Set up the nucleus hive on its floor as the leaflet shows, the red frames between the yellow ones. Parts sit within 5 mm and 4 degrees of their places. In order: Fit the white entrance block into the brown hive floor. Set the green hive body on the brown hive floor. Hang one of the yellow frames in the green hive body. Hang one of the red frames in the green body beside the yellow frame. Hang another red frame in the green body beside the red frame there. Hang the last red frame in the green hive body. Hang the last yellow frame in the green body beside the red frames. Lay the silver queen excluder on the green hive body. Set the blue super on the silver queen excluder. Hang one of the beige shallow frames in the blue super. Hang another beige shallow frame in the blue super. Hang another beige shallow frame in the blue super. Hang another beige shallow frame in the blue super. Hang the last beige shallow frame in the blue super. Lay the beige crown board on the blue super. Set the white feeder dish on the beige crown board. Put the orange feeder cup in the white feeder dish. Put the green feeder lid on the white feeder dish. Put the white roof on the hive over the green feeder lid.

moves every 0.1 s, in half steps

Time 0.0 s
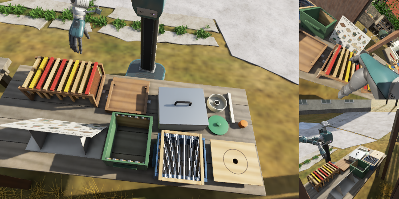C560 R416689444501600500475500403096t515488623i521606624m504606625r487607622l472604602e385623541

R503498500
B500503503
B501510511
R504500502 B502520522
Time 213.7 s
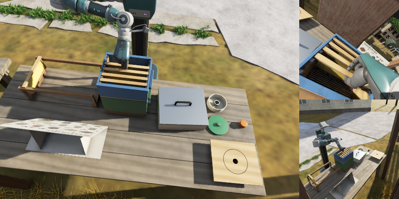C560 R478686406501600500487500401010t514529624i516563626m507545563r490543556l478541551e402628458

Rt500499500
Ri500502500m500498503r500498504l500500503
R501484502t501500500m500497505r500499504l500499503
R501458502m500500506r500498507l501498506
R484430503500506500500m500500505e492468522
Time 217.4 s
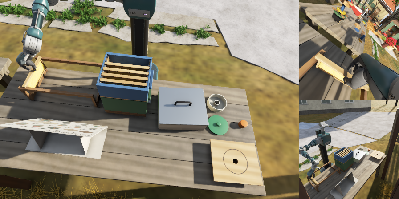C560 R334721421501600500400501510013t515527624i515566626m506544574r490540566l478539559e366652500

R501514502
hold
R503498503
hold
hold
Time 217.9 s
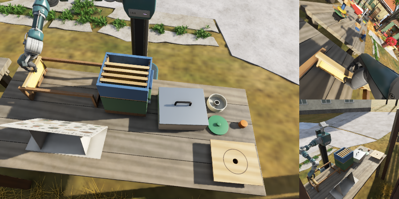C560 R334723421501600499400501510013t515527624i515566626m506544574r490540566l478539559e366652500

hold
Rt500505500i500494500
hold
Rt500505500i501493500
Rt500504500i501493500
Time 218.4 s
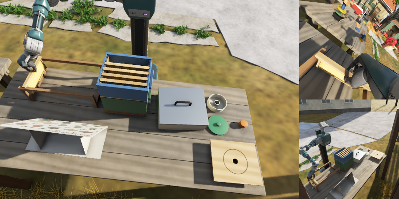C560 R334723421501600499400501510007t515530625i515561626m506544574r490540566l478539559e366652500

Rt501502499i501495498
Rt501507498i501492497m500500498r500500498l501500499
Rt501512496i502489495m500500497r500500497l501500497
Rt501513496
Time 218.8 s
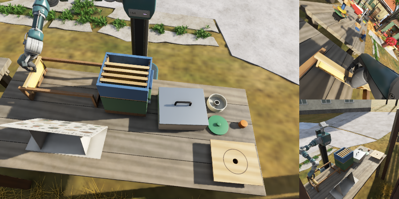C560 R334723421501600499400501510006t515531624i516559625m506544572r490540564l479539557e366652500

Rm500500497r500500497
Rt501512497m500500497r500500497l501501498
Ri501489497m500500497l501501498
Rt501511497m500500497r500500497l500500498
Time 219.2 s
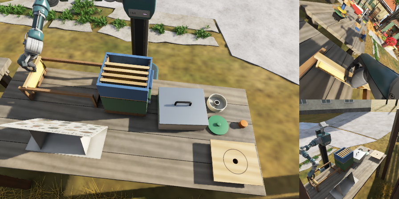C560 R334723421501600499400501510005t515532624i516560626m506544569r490540561l479540555e366652500

Rm500500497l500500498
R501484502i502488496m500500497r500501497l500500498
R501458502
R504426502m500500497r500501498l500501498
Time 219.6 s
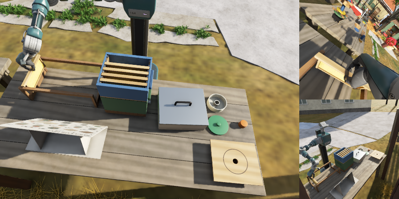C560 R334720421501600500400501510005t515532624i516560626m506544566r490541558l479540553e366652501

R504400502e499476508
R508384501500498500500e501470507
R514380501500496500500m500501498r500501499l500501499e501472504
R527382501501494502500e503476503
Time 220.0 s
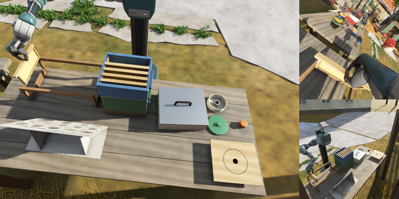C560 R336695421501600499400501508005t515532624i516559626m507545563r490542557l478542551e366647503

R540388501501490502500e504472502
R556394498500484500500r499501499
R571404498500480500500
R587418498500476500500
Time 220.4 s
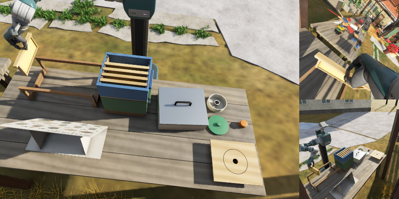C560 R347674420500600499400500496006t515532624i516559626m507545562r490543556l478542551e367642504

R600432498500472500500
R607446497500468500500
R612460497500466500500e506480495
R617470496502464499500e506480492
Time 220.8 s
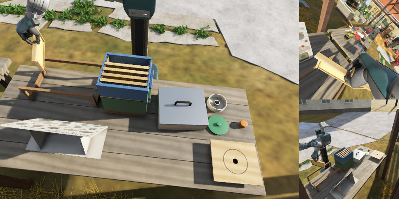C560 R369664420500600499404500474006t515532624i516559626m507545562r489543556l478542551e367638503

R618476498502464499500e508480488
R620478496500464497500e510480484
R620478496499462498500e513476481
R620478496500462500500
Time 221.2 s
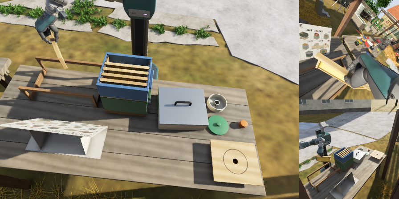C560 R393660419500600499414500449006t515532624i516559626m507545562r489543556l478542551e370633500

R618478498500462500500
R620480496502462499500
R620478496500462497500
R620478496499462498500e529468466
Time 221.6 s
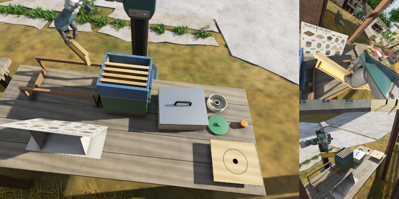C560 R417656418500600500430500428006t515532624i516559626m507545562r489543556l478542551e375628492

R618478498499462498500e533464465
R618478498500462500500e536466462
R620478496500462500500e539470457
R618480495500462500500e544472456
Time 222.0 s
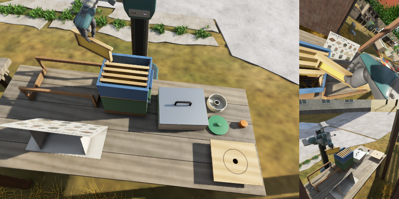C560 R441652417500600500452500412006t515532624i516559626m507545562r489543556l478542551e382620484

R620478496500464497500e547472456
R618480498500464497500e552474456
R618478498500464500500e557474455
R615488497500466500500e557482455
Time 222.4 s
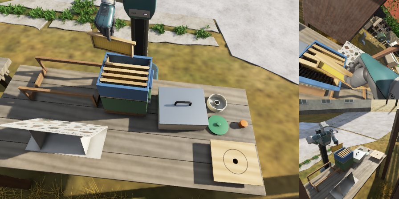C560 R461648416500600500473500404006t515532624i516559626m507545562r489543556l478542551e394614475

R612504497499468498500e557490455
R587524498499476498500e540502464
R550542500499486498500e519512473
R520540502e501514486
